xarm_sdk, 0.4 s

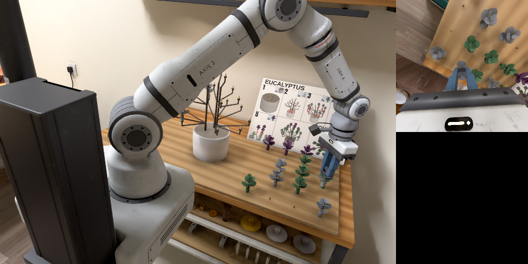R 435 -449 984, 0 0 -100, 80 60 0, 19. Base. Camera -368 -353 1466, 80 36 -48, 44 -90 5
arm.set_servo_cartesian([435.4, -449.4, 983.9, -180.0, -0.2, 126.8])
arm.set_gripper_position(147)
base.move(0.0, 0.0, 0.0)

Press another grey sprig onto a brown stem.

arm.set_servo_cartesian([474.5, -375.6, 1048.4, -180.1, -0.4, 135.6])
arm.set_gripper_position(0)
base.move(0.1, 0.0, 0.0)
